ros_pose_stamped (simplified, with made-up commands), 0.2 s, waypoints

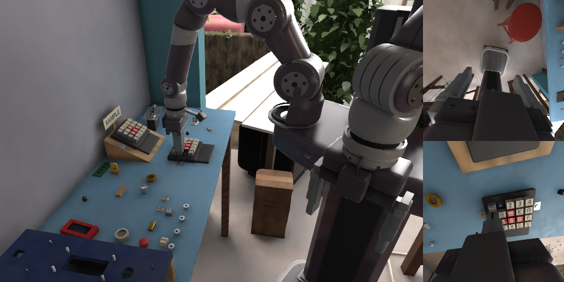R 173 -530 48, 0 1 -100, -84 -54 0, 3. L 332 56 250, 0 0 -100, 0 -100 0, 94. Base. Camera 690 123 585, -61 -59 -53, -69 72 -1
right_pose: {position: {x: 0.1734, y: -0.5304, z: 0.0477}, orientation: {x: -0.878, y: 0.479, z: 0.002, w: 0.003}}
right_gripper: {position: 0.0034}
left_pose: {position: {x: 0.3317, y: 0.0556, z: 0.2501}, orientation: {x: -1.000, y: 0.000, z: 0.001, w: 0.001}}
left_gripper: {position: 0.0940}
base: {forward: 0.0000, left: 0.0000, turn_left: 0.000}

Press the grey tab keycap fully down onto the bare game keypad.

right_pose: {position: {x: 0.1732, y: -0.5296, z: 0.0380}, orientation: {x: -0.878, y: 0.479, z: 0.001, w: 0.002}}
right_gripper: {position: 0.0067}
left_pose: {position: {x: 0.3314, y: 0.0561, z: 0.2501}, orientation: {x: -1.000, y: 0.000, z: 0.001, w: 0.000}}
